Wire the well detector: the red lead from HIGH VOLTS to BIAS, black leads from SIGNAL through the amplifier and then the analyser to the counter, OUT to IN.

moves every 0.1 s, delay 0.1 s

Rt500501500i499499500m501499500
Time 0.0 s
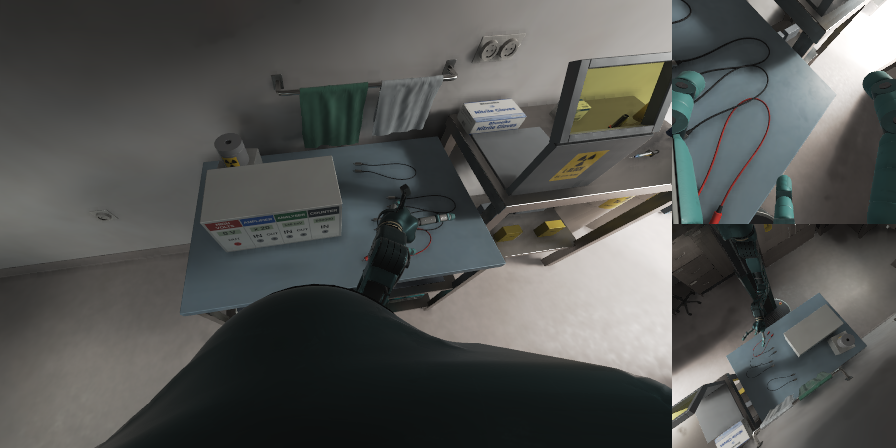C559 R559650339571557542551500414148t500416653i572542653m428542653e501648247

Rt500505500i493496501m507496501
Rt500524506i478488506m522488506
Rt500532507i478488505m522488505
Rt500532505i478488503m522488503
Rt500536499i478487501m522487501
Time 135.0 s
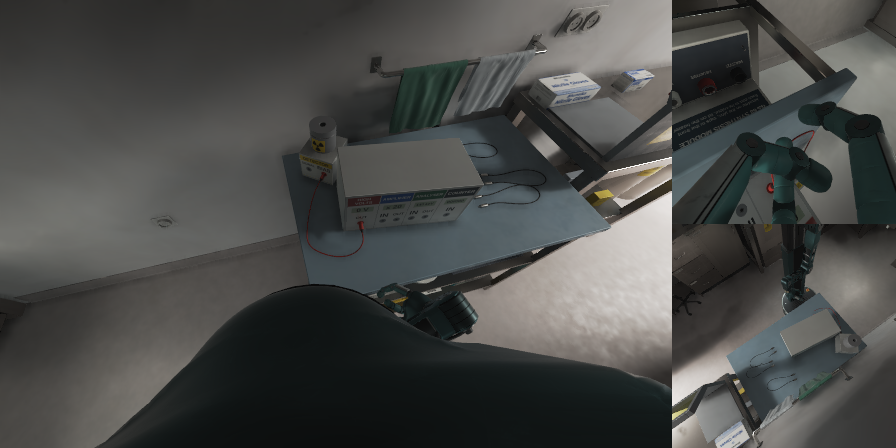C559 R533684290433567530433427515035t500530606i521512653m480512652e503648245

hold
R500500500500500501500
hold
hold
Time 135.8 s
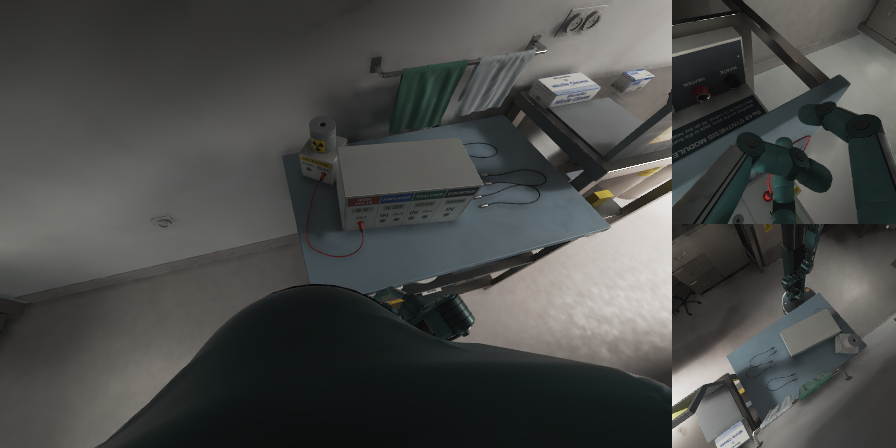C559 R532684289432567530434426515035t500530606i521512653m480512652e503647245

R500476500e501479500
R500475500e501479500
R500478500e500479500
R500485500e499479499
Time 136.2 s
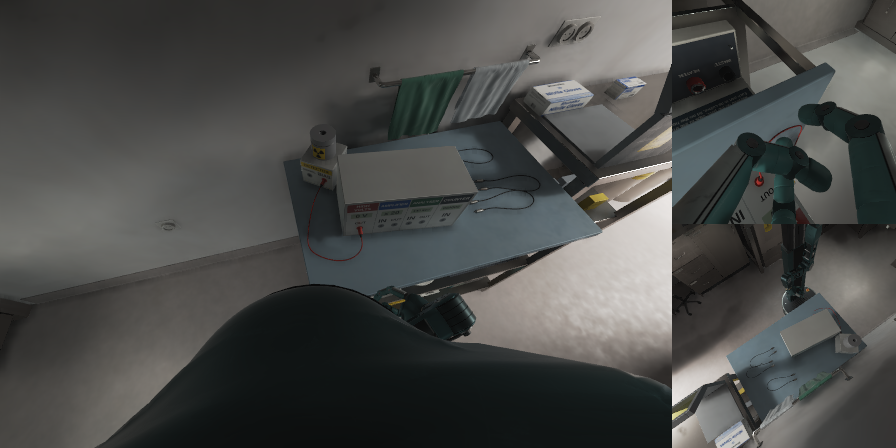C559 R532683289432567530434426515035t500530606i521512653m480512652e504647245

R500494500
hold
hold
hold
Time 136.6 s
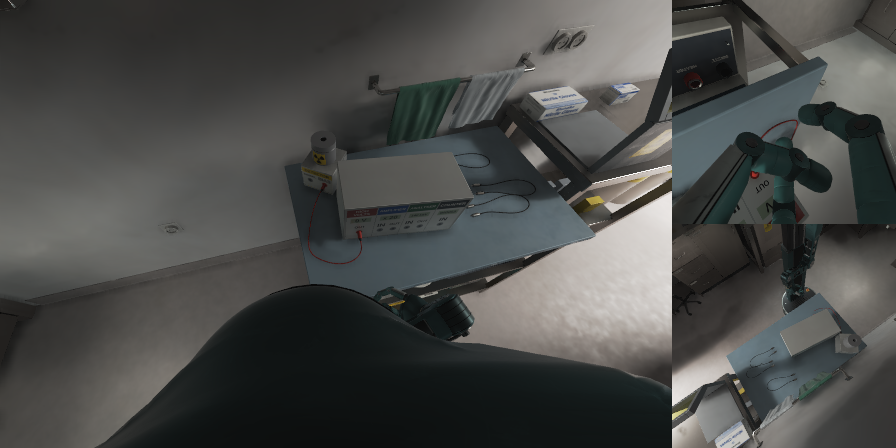C559 R532684289432567530434426515035t500530606i521512653m480512652e503648245

hold
B499500500
B492500500
B482500500
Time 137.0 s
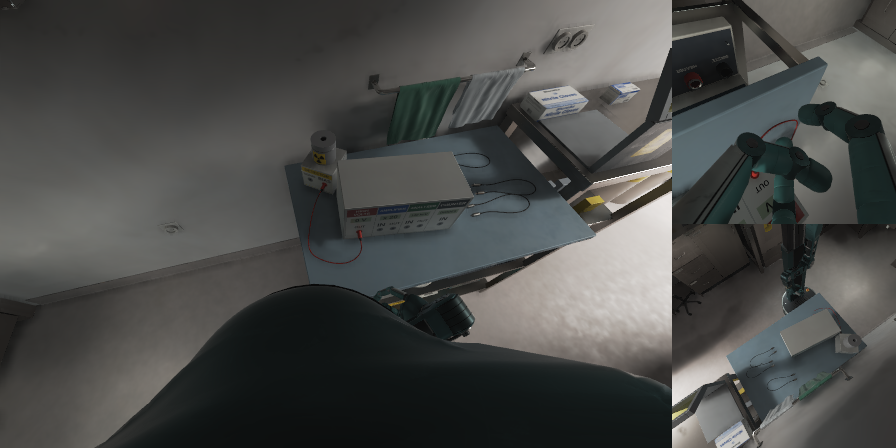C559 R533684289432567529434426515035t500530606i521512653m480512652e504648244

B477500499
B485500499
B495500501
B500500507
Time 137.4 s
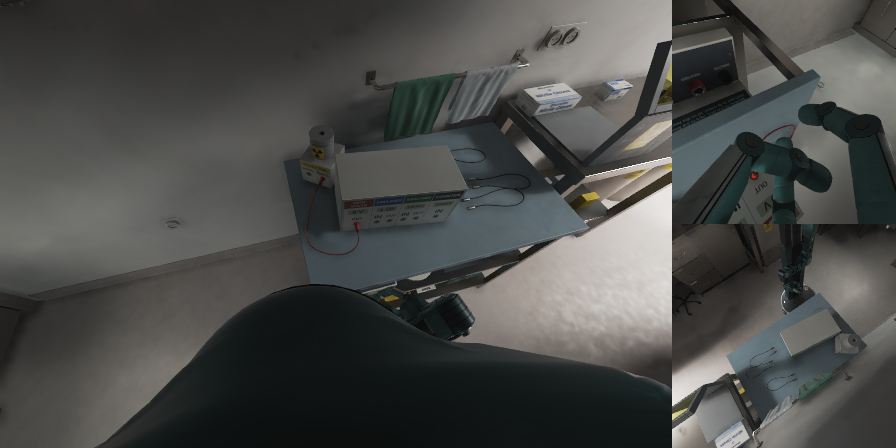C559 R532684291432566530434426514035t500530607i521512653m480512652e503648248

B501500514
B501500522
R500499498 B501500528
B500500534
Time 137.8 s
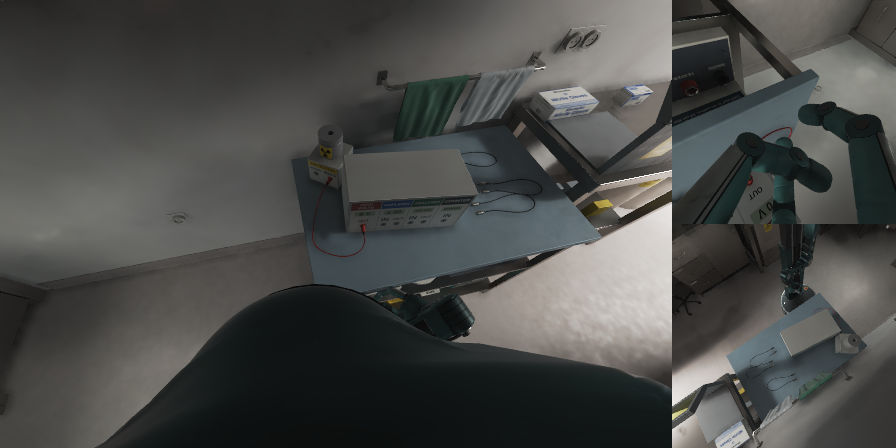C559 R532684289432567529434426515035t500530606i521512653m480512652e503648245

B499500540
B500500546
B500500551
R499500501 B500500555
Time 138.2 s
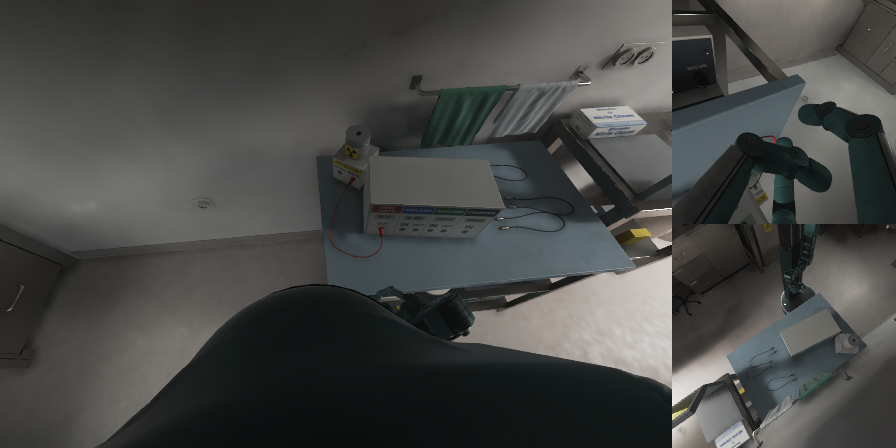C559 R532684289432567529434426515035t500530607i521512653m480512652e503648245

B500500560
B500500565
B500500569
B500500572
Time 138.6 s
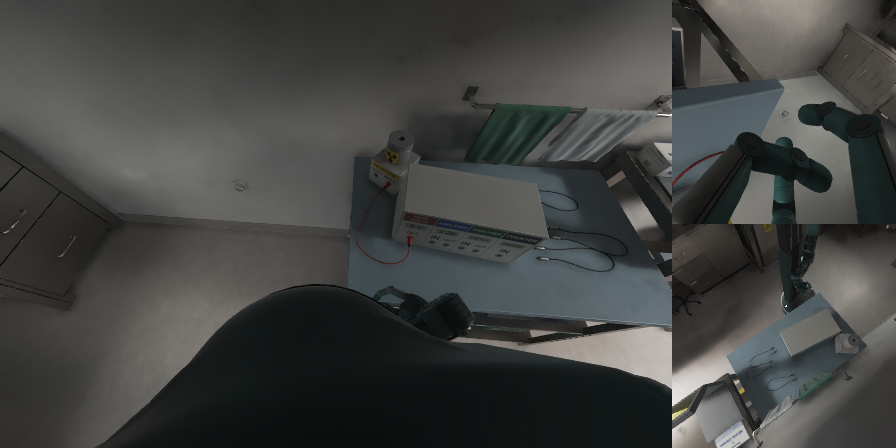C559 R532684290432567530434426515035t500530606i521512653m480512652e503648245

B500500576
B500500578
B500500580
B500500582
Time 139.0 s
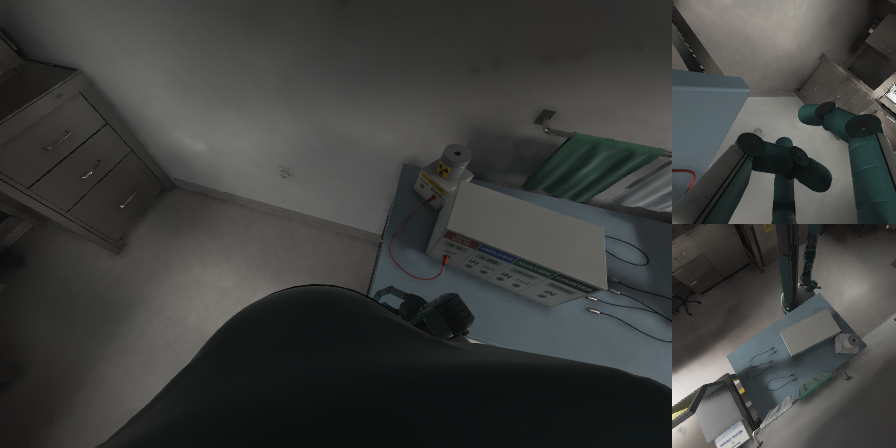C559 R532684290432567529434426515035t500530606i521512653m480512652e503648245

R500500500500499500500 B500500584
B500500584
B500500584
B500500583
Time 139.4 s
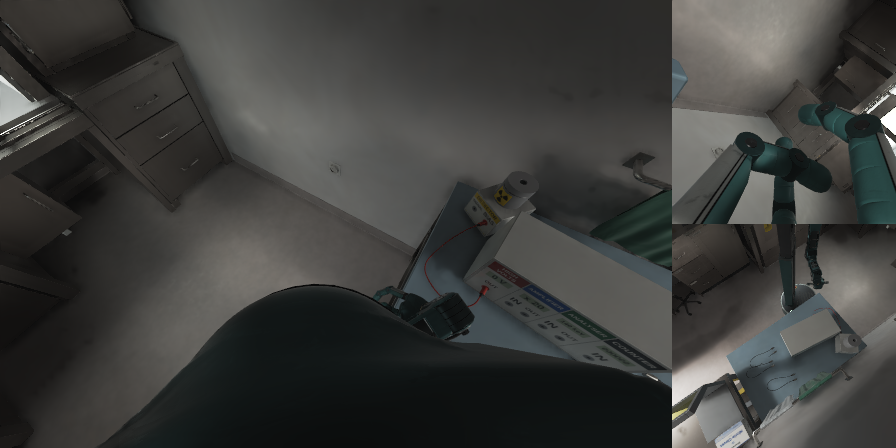C559 R532684290431567529434426514035t500530606i521512653m480512652e503648245

B500500582
B500500581
B501500579
B501500576
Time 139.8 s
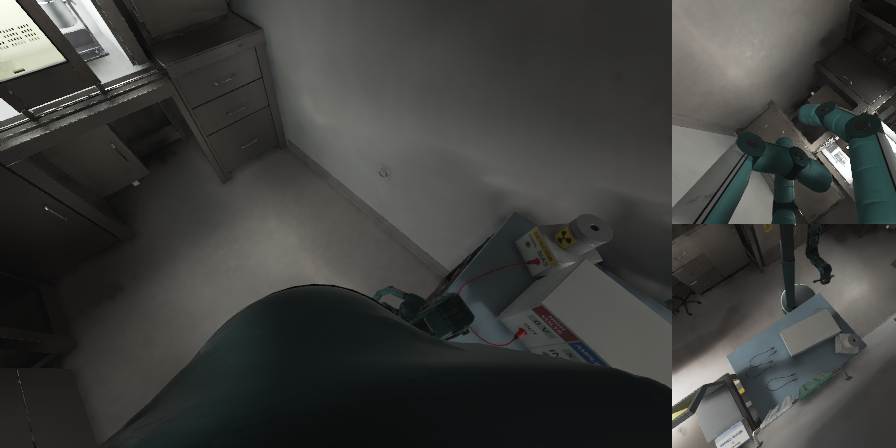C559 R532684290431567529434426514035t500530606i521512653m480512652e503648245

B500500573
B499500570
B500500566
B500500561
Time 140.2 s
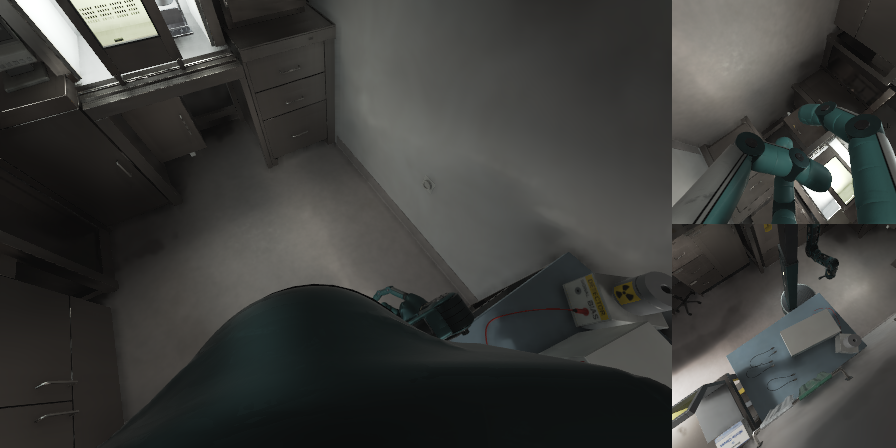C559 R532684290431567529434426514035t500530607i521512653m480512652e503648245

B500500556
R500500500 B500500551
B500500546
B500500540
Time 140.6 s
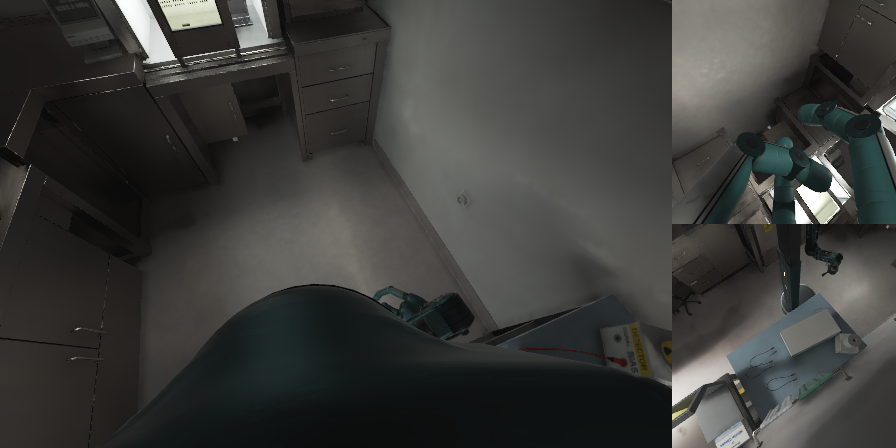C559 R532684289431567529434426514035t500530606i521512653m480512652e503648245

B500500534
B500500528
R500500500500501500500 B500500522
B500500515
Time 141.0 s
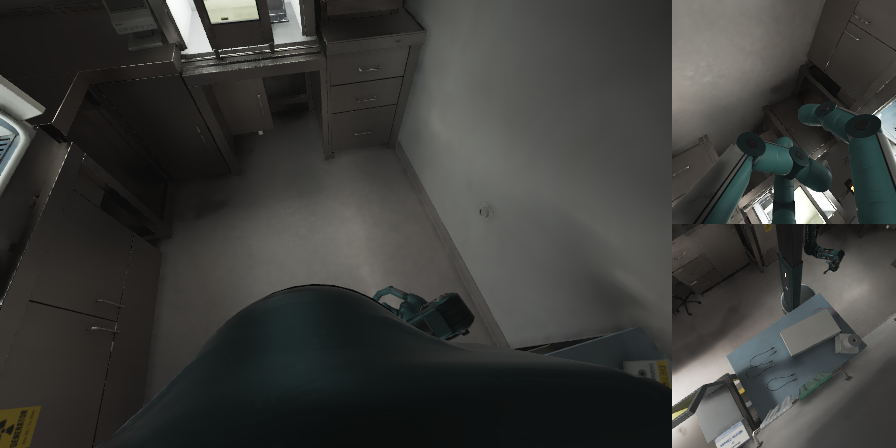C559 R532684290432567529434426515035t500530607i521512653m480512652e503648245

R501500500 B500500508
hold
B495500500
B489500499
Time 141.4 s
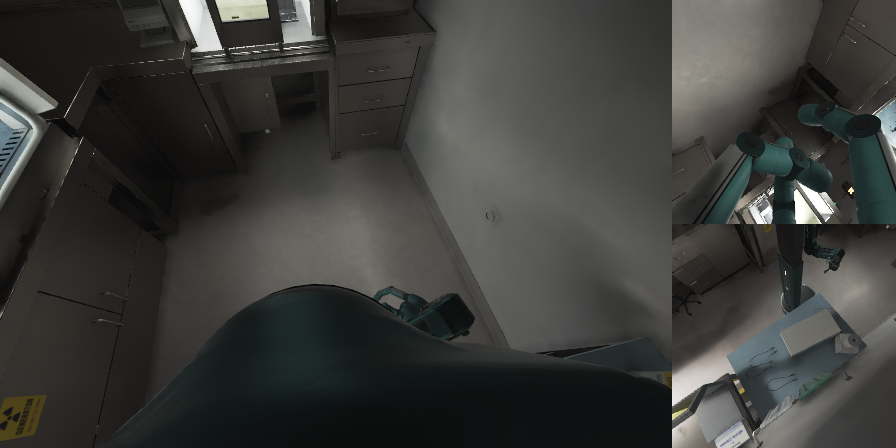C559 R532684289432567529434426515035t500530606i521512653m480512652e503648245

B482500499
B476500499
B469500499
B464500499
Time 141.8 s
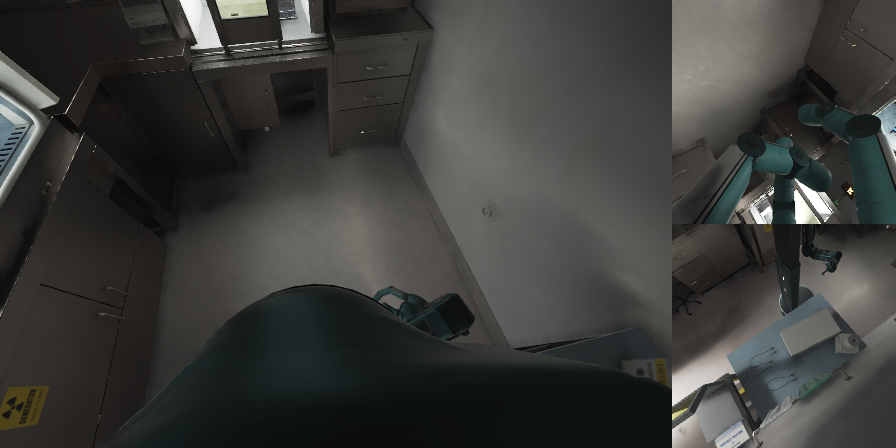C559 R532684289432567529434426515035t500530606i521512653m480512652e504648245

B458500500
B453500500
B448500499
B444500499
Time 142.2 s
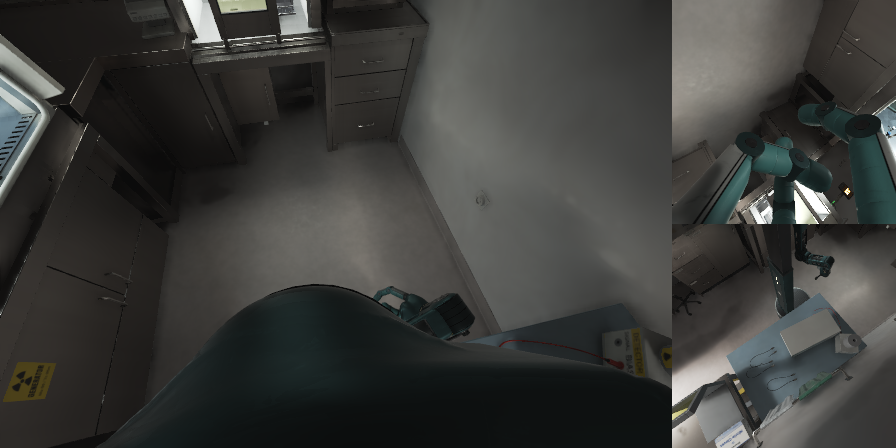C559 R532684289432567529434426515035t500530606i521512653m480512652e504648245

B440500499
B437500499
B434500499
B431500499
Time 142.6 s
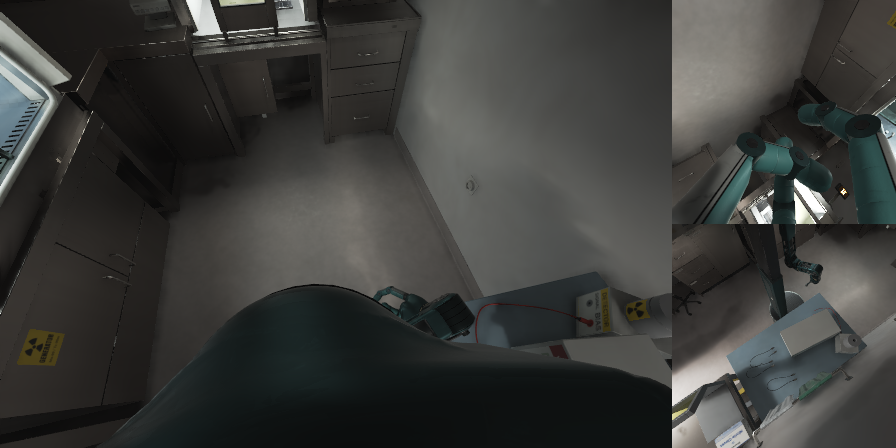C559 R532684289432567529434426515035t500530606i521512653m480512652e503648245

B430500499
B429500499
B428500500
B428500500
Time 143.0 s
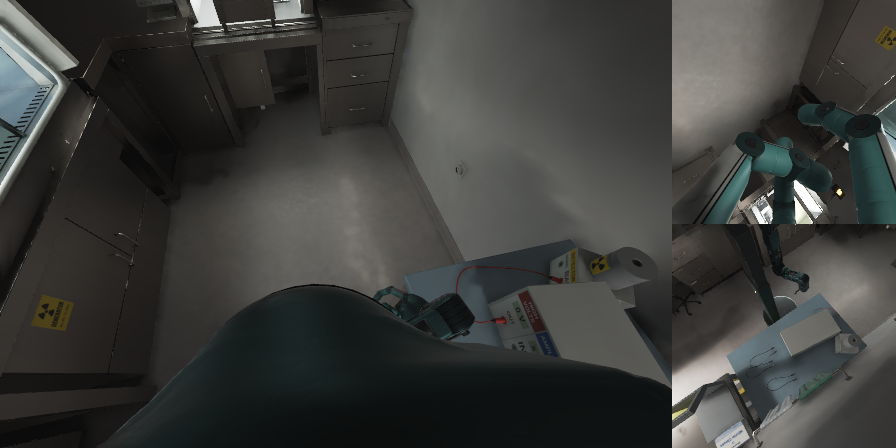C559 R532684290432567529434426515035t500530607i521512653m480512652e502648249

B429500499
B430500499
B432500499
B435500499
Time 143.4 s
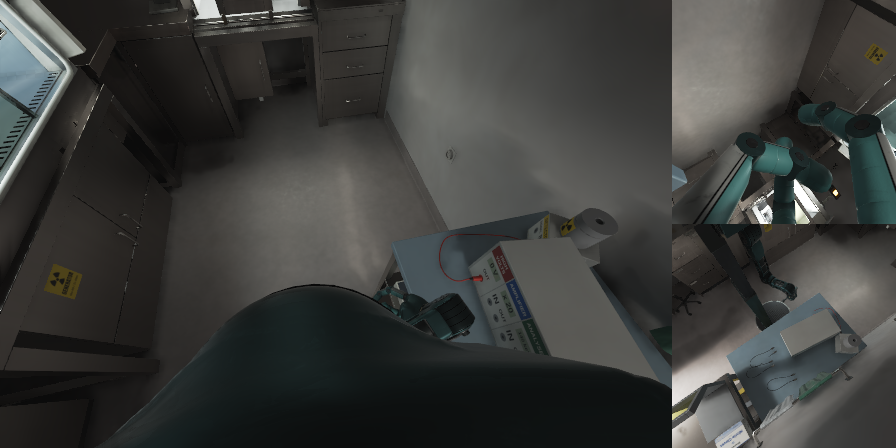C559 R532684290432567530434426515035t500530606i521512653m480512652e503648246

B437500499
B441500499
B445500499
B450500500
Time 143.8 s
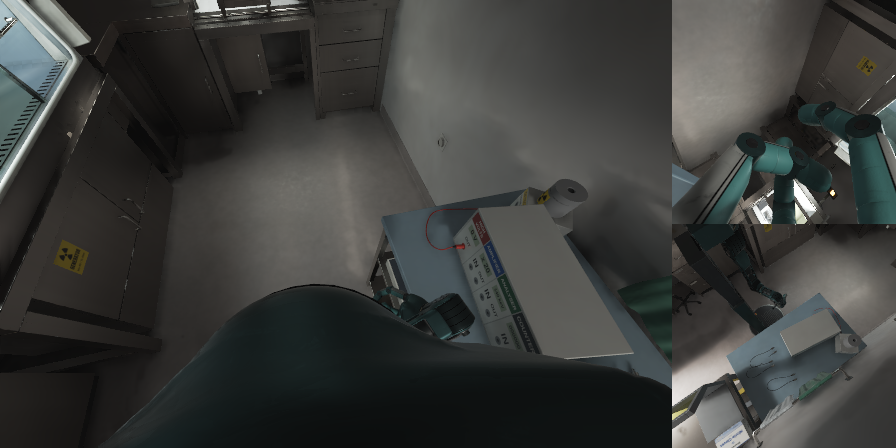C559 R532684290432567530434426515035t500530607i521512653m480512652e503648246

B454500500
B460500500
B465500499
B471500500
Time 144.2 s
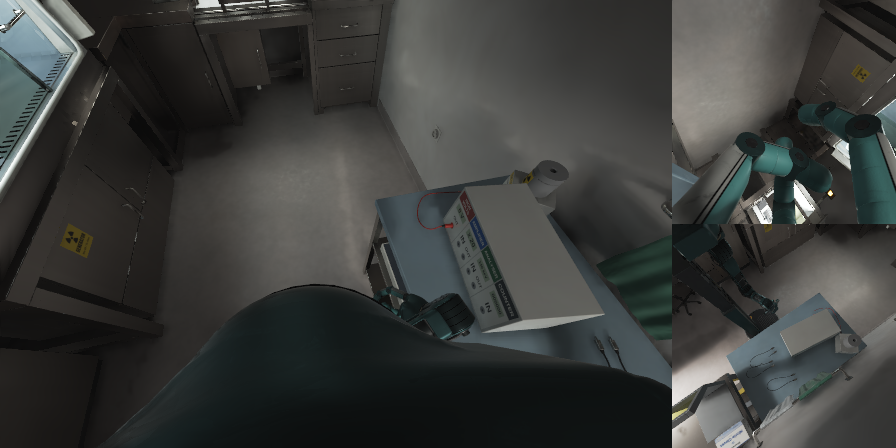C559 R532684290432567530434426515035t500530606i521512653m480512652e503648247

B477500500
B484500500
B491500500
B497500499
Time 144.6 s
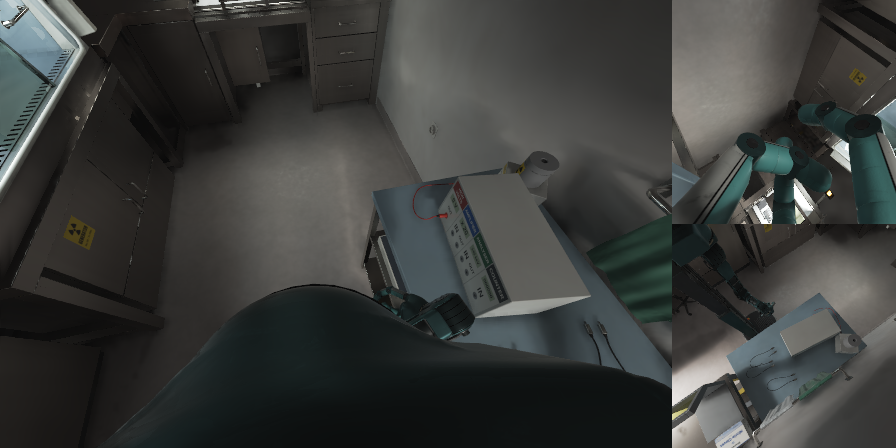C559 R532684290432567530434426515035t500530606i521512653m480512652e503648246

B500500495
B500500487
B500500478
B500500469
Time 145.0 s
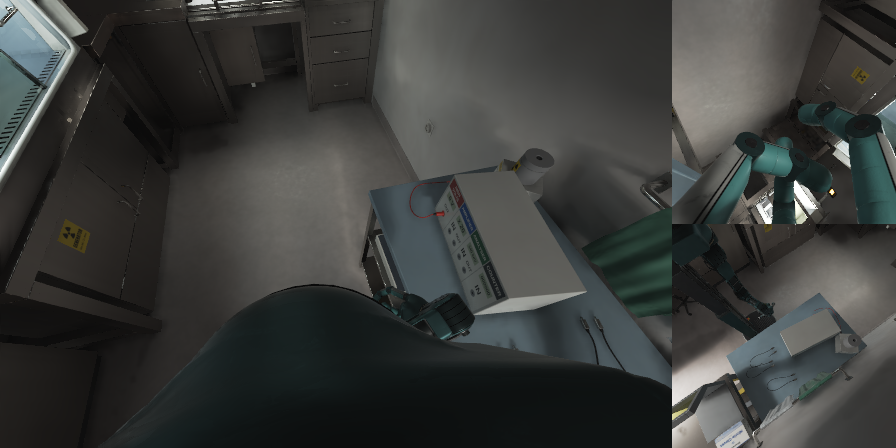C559 R532684289432567529434426515035t500530606i521512653m480512652e504648245

B500500460
B500500452
R500500500 B500500446
B500500440
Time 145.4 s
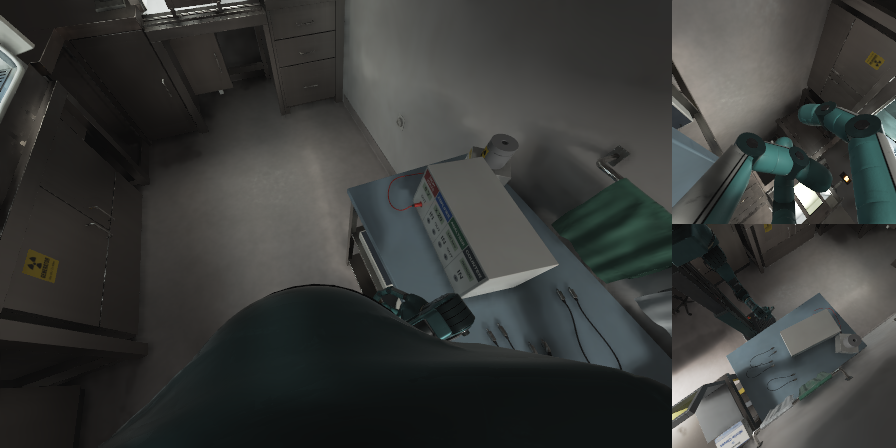C559 R532684289432567529434426515035t500530606i521512653m480512652e503648245

B500500434
R501500499 B500500429
B500500426
B500500422
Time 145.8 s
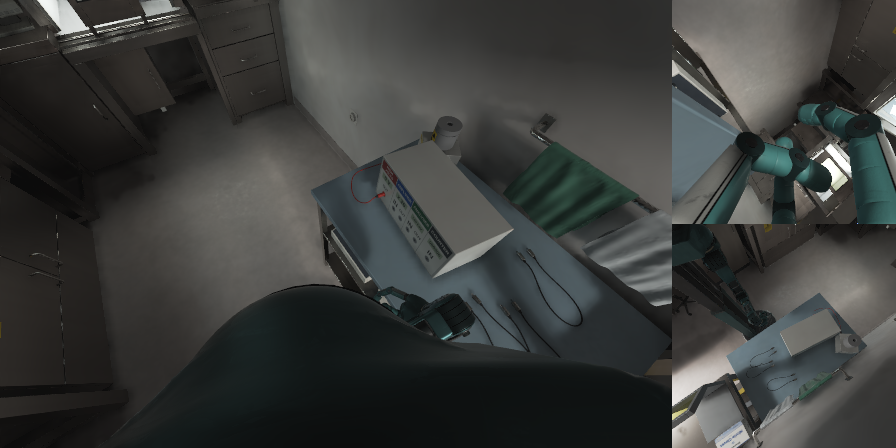C559 R533684289432567530434426515035t500530607i521512653m480512652e503648245

B500500420
B500500419
B500500419
B500500420
